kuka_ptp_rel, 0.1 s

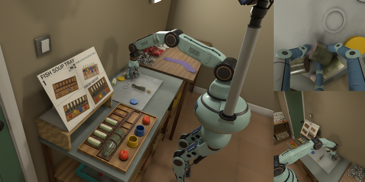R joints 14 66 52 2 55 -25, 634 -167 35, 1 -1 -100, 98 18 0, 47, tips 0 -31 147, 27 15 147, -27 16 147. Torso joints 291. Base. Camera 94 1201 885, 27 -78 -56, -91 -40 11

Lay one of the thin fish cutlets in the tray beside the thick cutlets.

PTP_REL {A1 0.00, A2 0.03, A3 -0.05, A4 0.00, A5 0.03, A6 0.00}
GRIP(25.9)
SET_thumb({thumb_x 0.0, thumb_y 3.6, thumb_z 0.3})
SET_index({index_x 1.3, index_y 0.7, index_z -0.1})
SET_middle({middle_x -1.1, middle_y 0.6, middle_z 0.3})
